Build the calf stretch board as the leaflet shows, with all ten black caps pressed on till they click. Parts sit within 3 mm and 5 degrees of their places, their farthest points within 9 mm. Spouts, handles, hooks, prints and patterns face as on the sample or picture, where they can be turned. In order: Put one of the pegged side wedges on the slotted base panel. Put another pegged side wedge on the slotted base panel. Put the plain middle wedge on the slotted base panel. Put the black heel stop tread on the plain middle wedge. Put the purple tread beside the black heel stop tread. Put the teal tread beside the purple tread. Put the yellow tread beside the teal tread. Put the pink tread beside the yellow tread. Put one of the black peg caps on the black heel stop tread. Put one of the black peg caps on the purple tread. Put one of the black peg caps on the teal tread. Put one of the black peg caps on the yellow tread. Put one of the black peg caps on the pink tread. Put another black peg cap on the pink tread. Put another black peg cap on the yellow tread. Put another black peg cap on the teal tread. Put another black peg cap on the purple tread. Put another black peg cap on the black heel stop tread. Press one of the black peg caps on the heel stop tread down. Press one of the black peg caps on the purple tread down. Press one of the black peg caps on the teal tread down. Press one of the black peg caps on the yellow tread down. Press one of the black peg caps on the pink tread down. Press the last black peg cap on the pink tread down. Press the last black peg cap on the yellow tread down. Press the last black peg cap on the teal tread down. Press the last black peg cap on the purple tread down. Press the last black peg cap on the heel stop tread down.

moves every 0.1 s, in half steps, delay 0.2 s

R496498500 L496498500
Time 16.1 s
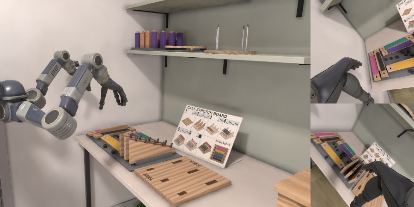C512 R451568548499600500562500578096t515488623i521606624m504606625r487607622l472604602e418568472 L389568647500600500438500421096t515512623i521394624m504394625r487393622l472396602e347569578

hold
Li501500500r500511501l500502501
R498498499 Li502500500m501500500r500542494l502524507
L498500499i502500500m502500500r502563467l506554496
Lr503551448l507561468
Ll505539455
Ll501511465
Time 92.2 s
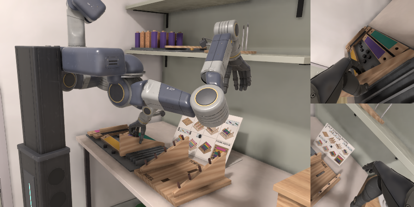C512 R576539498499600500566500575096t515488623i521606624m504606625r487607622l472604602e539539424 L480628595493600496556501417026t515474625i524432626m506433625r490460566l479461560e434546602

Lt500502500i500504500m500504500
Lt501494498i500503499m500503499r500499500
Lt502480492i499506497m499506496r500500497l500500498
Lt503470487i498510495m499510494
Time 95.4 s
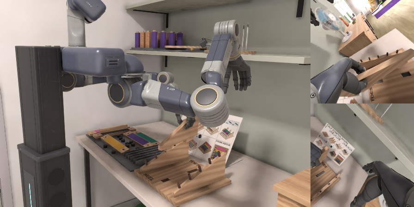C512 R576539498499600500566501575096t515488623i521606624m504606625r487607622l472604602e539539424 L538592540506600506427500569014t516465623i524437625m507437625r489457556l478458551e449541592

L499600497501508498500e504560475
L496572500e502540483
L496542500e501522489
Le500506496
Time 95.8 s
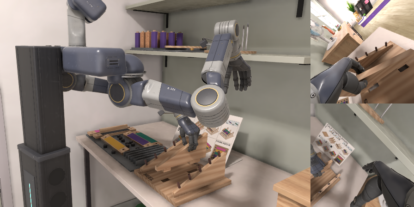C512 R576539498499600500566501575096t515488623i521606624m504606625r487607622l472604602e539539424 L542614536507600505443499582014t516465623i524437625m507437625r489457556l478458551e454556583

hold
hold
L497496501
hold
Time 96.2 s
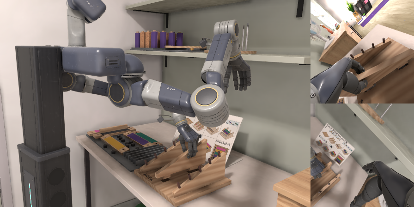C512 R576539498499600500566501575096t515488623i521606624m504606625r487607622l472604602e539539424 L542623536507600505444500583014t516465623i524437625m507437625r489457556l478458551e454559582

hold
L496502500497500496500
L492508503495500493500
L492510503
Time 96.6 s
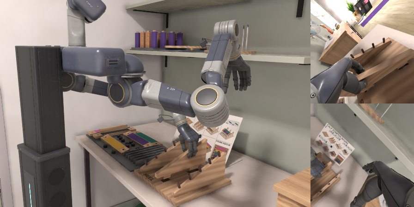C512 R576539498499600500566501575096t515488623i521606624m504606625r487607622l472604602e539539424 L542623536507600505444500583014t516465623i524437625m507437625r489457556l478458551e454559582

L495512502
L498510499500502500500
L498510499
L496514498
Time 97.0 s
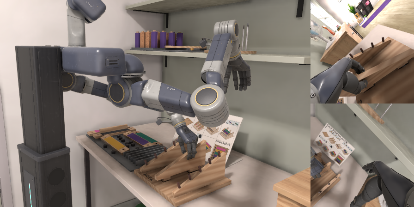C512 R576539498499600500566501575096t515488623i521606624m504606625r487607622l472604602e539539424 L541625537510599503444503583014t516465623i524437625m507437625r489457556l478458551e452562583

L496520500
L496520500
L494516499
hold
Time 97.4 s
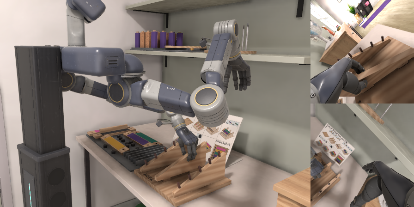C512 R576539498499600500566500575096t515488623i521606624m504606625r487607622l472604602e539539424 L542627537511599503444504583014t515465623i524437625m507437625r489457556l478458551e452563582

hold
L496510500500500500500t503480493i498511497m499511496
L497504501t501493498i499504499m500504499
L497502501t500501500i500499500m500499500
L497502501500500500500t500502500i500498500m500498500
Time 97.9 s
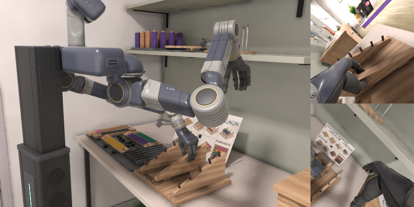C512 R576539498499600500566500575096t515488623i521606624m504606625r487607622l472604602e539539424 L542627536511599502444504583014t515466623i523437625m507437625r489457556l478458551e452564582

L496500500t500503500i500497500m500497500
L496498500t500503500i500496500m500496500
L496494500i500498500m500498500
L497488501t500504500r500502502l500501501
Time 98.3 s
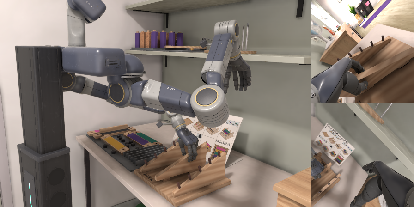C512 R576539498499600500566501575096t515488623i521606624m504606625r487607622l472604602e539539424 L542628536511599502444504583020t515469624i523434625m507434625r489457556l478458551e452564582

L497474501r500502506l500500503
L496460498t500503500i500499500m500499500r500500505l500501504
L496454498r500500503e503470511
L496456500m499499500r500500502l501503504
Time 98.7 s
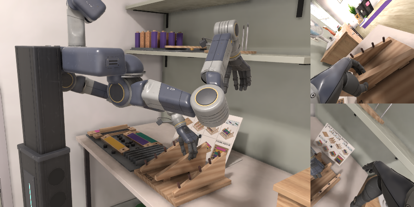C512 R576539498499600500566500575096t515488623i521606624m504606625r487607622l472604602e539539424 L542624537511599502444504583026t515473624i523433625m507432625r490459560l478459553e452563583

L497472501r500500502l501502503
Lt500501500r500500502l501501503
Lr500500502
L496498500r500500502l501500502
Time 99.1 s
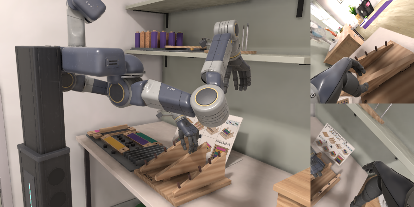C512 R576539498499600500566500575096t515488623i521606624m504606625r487607622l472604602e539539424 L542617536511599502444504583028t515474624i523432625m506431625r490459563l478461558e452558585

L496498500r500500502
L494500499501500498500t500498500i500503500m500504500r500501502
L480506487505500494500t500497500
L461516475513498489500t500497500i500504500m500504500
L443524461518498482500t500498501i500504500m500504500
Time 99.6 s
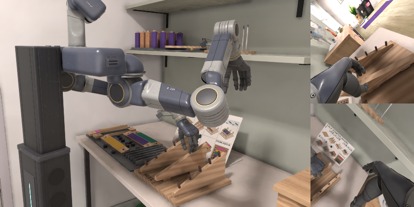C512 R576539498499600500566501575096t515488623i521606624m504606625r487607622l472604602e539539424 L542617536511599502444504583027t515474624i523432625m506432625r490459566l479461560e452558585

L432528453520500479500t500498501m500504500
L438524459516500482500t500497500i500504500m500504500e490482515
L455518470511500488500t500495500i500504500m500505500e500486504
L477512483505500494500t500495500i500504500m500504500
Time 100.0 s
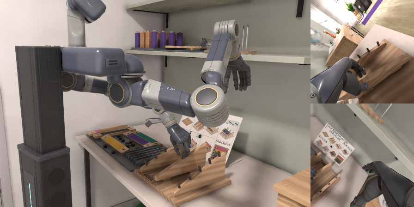C512 R576539498499600500566501575096t515488623i521606624m504606625r487607622l472604602e539539424 L532622529523596515444501583019t515471624i523437625m506438625r490460566l479461560e447556591

L493508496t500496500i500504500m500505500
L499506502t500496500i500504500m500505500
L499506502t500496500i500504500m500505500
L499506502t500496500i500504500m500505500
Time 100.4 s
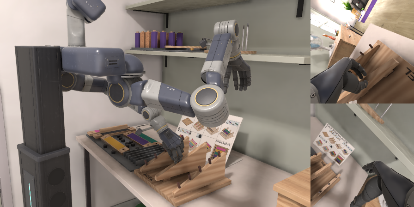C512 R576539498499600500566501575096t515488623i521606624m504606625r487607622l472604602e539539424 L526624525529594519444500583009t515466624i523442625m506443625r490460566l479461560e446554592

L501508503t500495500i500504500
L500514504t500495500i500504500
L500522509t500495500
L500534513t501492497i500502499m500504498r500500499l500499499
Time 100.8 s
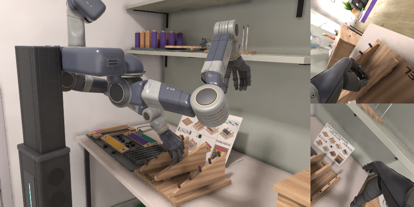C512 R576539498499600500566500575096t515488623i521606624m504606625r487607622l472604602e539539424 L527626526529594519444500583000t515461624i523447625m506449625r490460566l479461560e446555591

L500544518r500499498l500499498
L501548521t501491496r500500497
L504536518t501491497i499501500m500502499r500500497l500500498
L503536520t501489496i499501500m500502499r500500497l500500498
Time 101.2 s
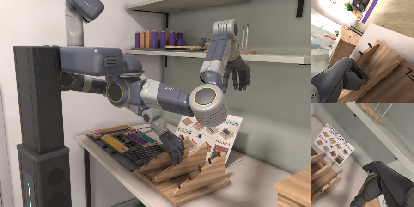C512 R575539497500600500566500575096t515488623i521606624m504606625r487607622l472604602e539539424 L527629526529594518444501583000t515460624i523450624m506452624r490460565l479461559e446557591

L503534520t501488496m500503499r500499498
L505520516t502486495i500502499r500499498l500499498
L504508513e505492498
L505504512t502484494i499503499m499504498
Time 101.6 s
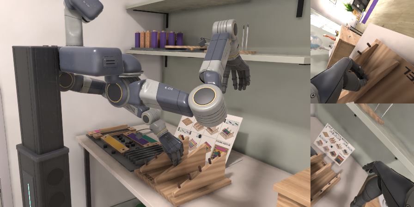C512 R575539497500600500566500575096t515488623i521606624m504606625r487607622l472604602e539539424 L527629525530594518444502583000t514461624i522451624m506453624r490460562l478460556e446558591

hold
L503506508t501483493i499504498m499505497r500500499l501500499
Lt501482493i499505498
L502504505r500499499
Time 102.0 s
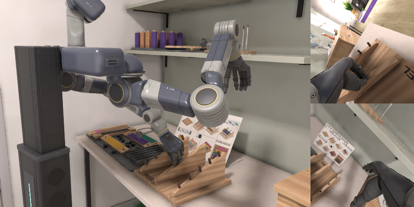C512 R576539498499600500566501575096t515488623i521606624m504606625r487607622l472604602e539539424 L527629526528594519444501583000t516460624i523451624m506453624r490459561l478460555e446557591

L499492502t500494497i500496500m501495500r500500501l500500501
L496478500t500516501i503480503m501478503r500501503l501501503
L493456496t500532501i502469502m501468503r500502504l501502503
L489440503500494500500t499532501i501473500m500469501r500502503l500502503
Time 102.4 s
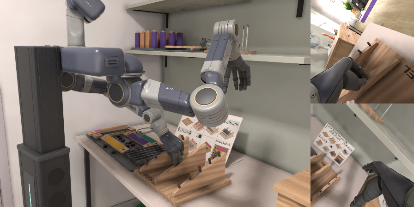C512 R576539498499600500566500575096t515488623i521606624m504606625r487607622l472604602e539539424 L527628527528594519444500583000t515458623i523449624m506451624r490459560l479460554e446556591

L472438537499476502500i498483499r500500502l500500502e473468531
L452444574497456501500r500500502e445476545
L439464599497440501500i499497500l500499501e421500551
L434482610496432503500r500499501l500500501e414520543
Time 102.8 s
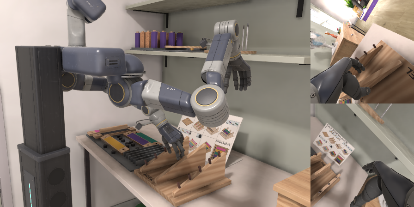C512 R576539498499600500566500575096t515488623i521606624m504606625r487607622l472604602e539539424 L525617530526594521437500578056t515489624i525418626m506417626r490461564l479462558e443551595

L430496612495430502500r500499501e412526535
L429502614495430502500e412526526
L429508614495430502500e414526518
L431510615496428500500e417528511
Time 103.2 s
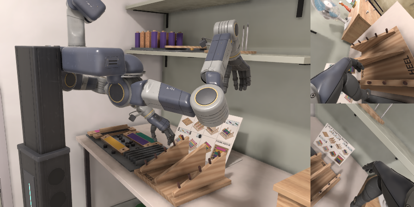C512 R576539498499600500566501575096t515488623i521606624m504606625r487607622l472604602e539539424 L511612553514595528408502540061t515491624i523415626m506415625r490460566l479461559e425553605

L430512617497428501500e420528506
L430514617497430501500e426526500
L430514617496430498500e430522495
L427514618496430498500e436516493
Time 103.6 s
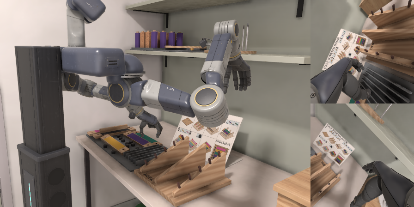C512 R576539498499600500566500575096t515488623i521606624m504606625r487607622l472604602e539539424 L495614578499596527401502488061t515491624i523415626m506415625r490460566l479461560e406559608

L427514618496430498500e442518490
L430512617499430497500e455520488
L430512617499430497500e465516489
L428512616499432497500e472512490
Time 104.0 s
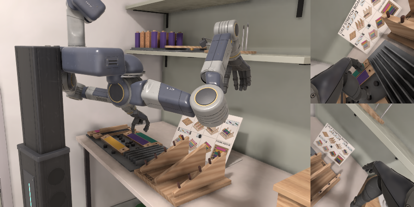C512 R576539498499600500566500575096t515488623i521606624m504606625r487607622l472604602e539539424 L482616600489597521416503445061t515491624i523415626m506415625r490460566l479461560e391563606

L428512616500432496500e478512491
L428512616500430496500e490512493
L428514616500430496500e502508496
L428514616502432496500e512502502
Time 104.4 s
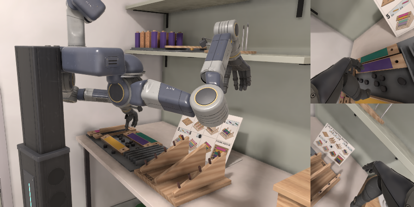C512 R576539498499600500566500575096t515488623i521606624m504606625r487607622l472604602e539539424 L464619628483598511461504408061t515491624i523415626m506415625r490460566l479461560e383567604

L429514614502432496500e522502505
L432516613503432495500e537500508
L434520610505436496500e547496509
L440522597504442497500e558490510
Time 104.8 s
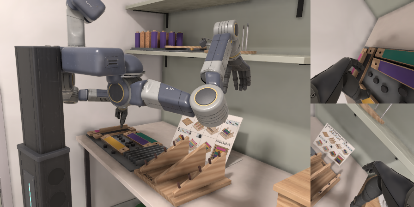C512 R576539498499600500566500575096t515488623i521606624m504606625r487607622l472604602e539539424 L449622653483598502513504401061t515491624i523415626m506415625r490460566l479461560e385568604

L459528566503460499500
L479530536503478499500
L493520514503492499500
L498506504
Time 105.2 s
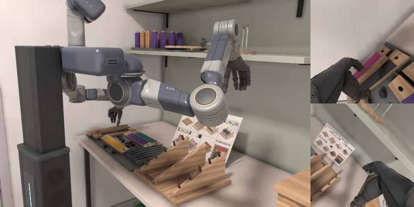C512 R576539498499600500566500575096t515488623i521606624m504606625r487607622l472604602e539539424 L436628673485599496553504415061t515491624i523415626m506415625r490460566l479461560e395567605

hold
hold
hold
hold
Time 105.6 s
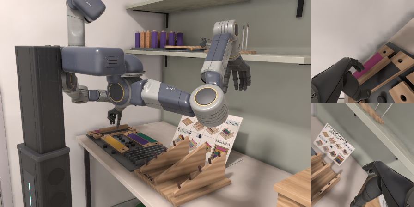C512 R576539498499600500566500575096t515488623i521606624m504606625r487607622l472604602e539539424 L435631676486599496556505417061t515491624i523415626m506415625r490460566l479461560e397567605

hold
L501498498
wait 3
L497520496500498500500t501496501i500501500m500501500
L498540495t501492500i500503500m500504500r500500498l500500498
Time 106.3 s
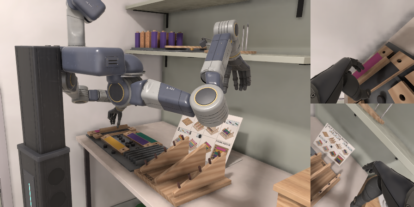C512 R576539498499600500566500575096t515488623i521606624m504606625r487607622l472604602e539539424 L436631676486599496556505417061t515491624i523415626m506415625r490460566l479461560e398567605

L498542495t500497500i500501500m500501500r500500499l501500500
L499528497t500502500i500501500m500501500r500500501
L498522499r500500501l500500501
L498518499
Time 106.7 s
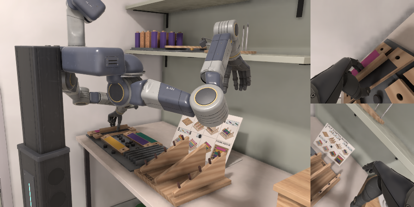C512 R576539498499600500566500575096t515488623i521606624m504606625r487607622l472604602e539539424 L436637675485599496557505418054t515486624i523417626m506417625r490460565l479461559e400570604

L498510499
hold
L498500499
hold
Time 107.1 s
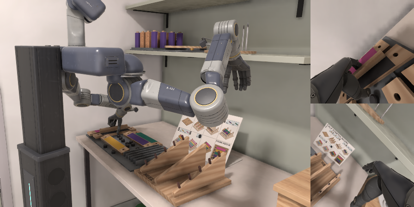C512 R576539498499600500566500575096t515488623i521606624m504606625r487607622l472604602e539539424 L436641675485599496557505418057t515489624i523417626m506417625r490460566l479461560e401571603

hold
hold
hold
L496498498
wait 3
L498502499t500503500i500497500m500497500
L498504499
hold
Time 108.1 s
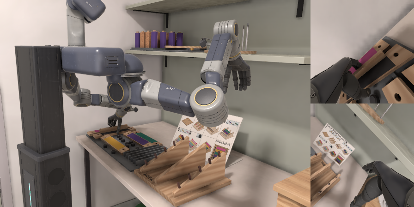C512 R576539498499600500566500575096t515488623i521606624m504606625r487607622l472604602e539539424 L436641675485599496557505418057t515489624i523417626m506417625r490460566l479461560e401571603

L496502500i500497500
hold
L495502502
L494502503
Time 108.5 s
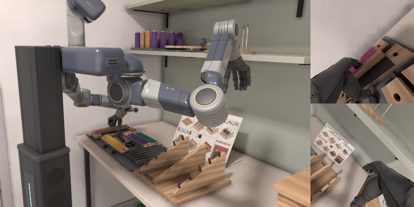C512 R576539498499600500566500575096t515488623i521606624m504606625r487607622l472604602e539539424 L436642675485599496557505418062t515492624i523415626m506414625r490460566l479461560e401572603

L493502505i501499499
L495504506
L496504503
L499506497
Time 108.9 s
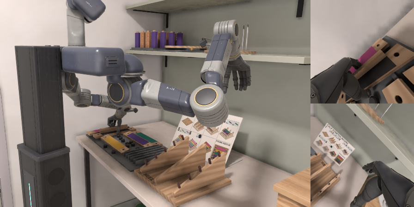C512 R576539498499600500566500575096t515488623i521606624m504606625r487607622l472604602e539539424 L435642676485599496557505418063t515492624i523414625m506415625r490460566l479461560e402572603

L501506494i500500501
L501504494
Li499501500
hold
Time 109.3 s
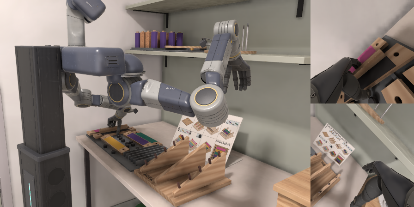C512 R576539498499600500566500575096t515488623i521606624m504606625r487607622l472604602e539539424 L435643676485599496557505418064t515492624i524413625m506415625r490460566l479461560e402572603

hold
Lt500496500i500504500m500504500
Lt500489500i500506500m500510500
Lt500490500m500505500
Lt500501500i500505500m500505500
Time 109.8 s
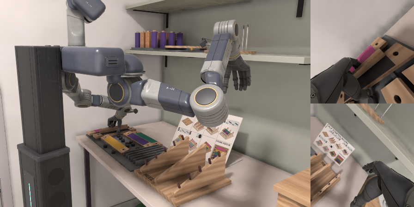C512 R576539498499600500566500575096t515488623i521606624m504606625r487607622l472604602e539539424 L435643676485599496557505418059t515491624i523416625m506416625r490460566l479461560e402572603

Li500505501m500501500
Lt501490499i500505500m500506499r500500499l500500499
Lt502476496i499509499m500511497r500500497l501500497
Lt502467492i499514497m500515495
L498496499t502470494m499514496r500500497l501499497
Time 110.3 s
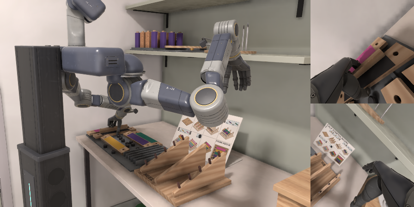C512 R576539498499600500566500575096t515488623i521606624m504606625r487607622l472604602e539539424 L435643676485599496557505418050t515488624i524423626m506422625r490460566l478461559e402572603

L498474499i499514497m499515496r500500497l501500497
L501448494500504500500t501474495i499513498m499514497r500500497l500500498e475482509
L508438472500522500500t501477496i499510499m500512498r500500497l500500498e443484509
L516440448498540499500t501479497i499509499m500510498r500500497l500500498e421492499
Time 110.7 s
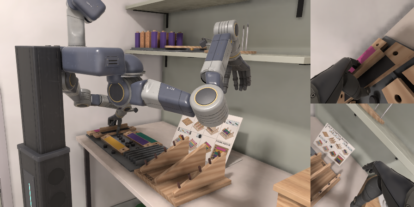C512 R576539498499600500566501575096t515488623i521606624m504606625r487607622l472604602e539539424 L435640676485599496556505418048t515486624i524424625m506423625r490460562l479461555e401572603

L523444431496554498500t500483498i499507499m500509498l500499498e417498490
L531452415495566497500t500485498m500508498r500499497l500499498e418498484
L536464401492576498500t500486498i500506499e422496482
L539472396491582500500m500507498l500499499e431492482
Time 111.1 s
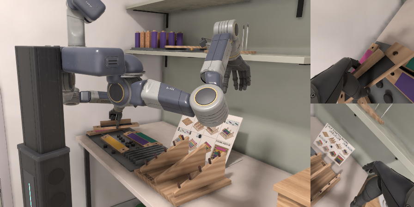C512 R576539498499600500566500575096t515488623i521606624m504606625r487607622l472604602e539539424 L440628664485599500527504404049t515487625i523423626m506423626r490460559l479460553e386570603

L540474397493584501500r499499499l500499499e441488483
L540478397493582501500t500484498i499507499m499508498e453484487
L538480398494582503500t501482498i499508499m499509498r499499499e462478491
L538482398494582503500r500499499e472472497
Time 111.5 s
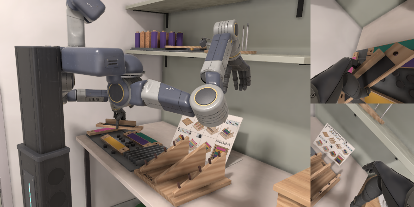C512 R576539498499600500566501575096t515488623i521606624m504606625r487607622l472604602e539539424 L448622642486599503467499405049t515487624i524423625m507423626r490458557l478459551e370568599

L540484397494582503500e484466505
L540484397495582504500e496466512
L539484399495582504500e509462518
L540484397495582504500e521458525
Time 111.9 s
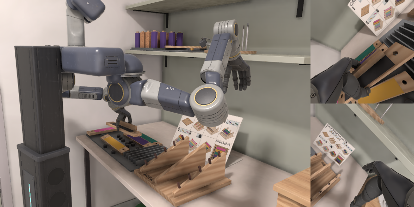C512 R576539498499600500566501575096t515488623i521606624m504606625r487607622l472604602e539539424 L457619620486599508419493441049t515487625i523423625m506423626r490457556l478459551e364562598

L540484397497582505500
L540486397499582506500
L539486399499582506500
L538484398500582504500
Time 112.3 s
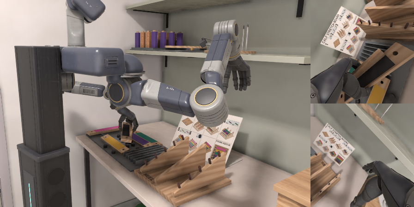C512 R576539498499600500566501575096t515488623i521606624m504606625r487607622l472604602e539539424 L465616598488598514401488498049t515487625i523423625m506423626r490457556l478459551e367554602

L538484398502582505500e585482527
L538484398502582505500e599484522
L538484398503580504500e605490514
L535484399505580503500e613496505
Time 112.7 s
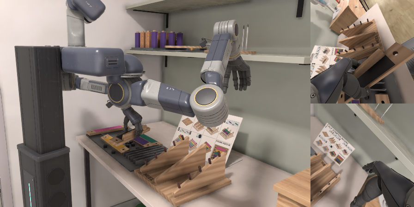C512 R576539498499600500566500575096t515488623i521606624m504606625r487607622l472604602e539539424 L474613576494597521419483556049t515487625i523423625m506423626r490457556l478459551e383549609

L535486399505580503500e620498495
L535486399505580503500e626500483
L536488401504582502500e626500471
L536490401504582500500e626498458
